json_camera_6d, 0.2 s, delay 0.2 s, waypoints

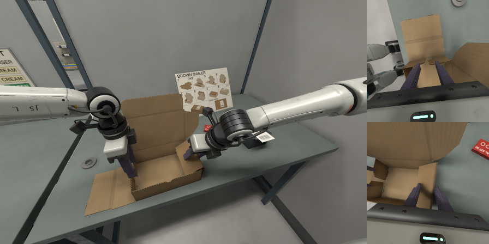R 37 137 494, -33 50 80, 92 0 39, 46. L -185 161 439, 1 80 60, -30 -57 76, 51. Base. Camera 1275, 0 -81 -59
{"right": {"position": [0.037, 0.137, 0.494], "rotation": [-0.196, -0.864, 0.463, 0.923, -0.003, 0.386], "gripper": 0.046}, "left": {"position": [-0.185, 0.161, 0.439], "rotation": [-0.955, 0.183, -0.233, -0.296, -0.574, 0.764], "gripper": 0.051}, "base": [0.000, 0.000, 0.000]}

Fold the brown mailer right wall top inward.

{"right": {"position": [0.033, 0.149, 0.500], "rotation": [-0.232, -0.880, 0.415, 0.942, -0.096, 0.323], "gripper": 0.046}, "left": {"position": [-0.188, 0.170, 0.444], "rotation": [-0.955, 0.177, -0.238, -0.297, -0.565, 0.770], "gripper": 0.051}, "base": [0.000, 0.000, 0.000]}
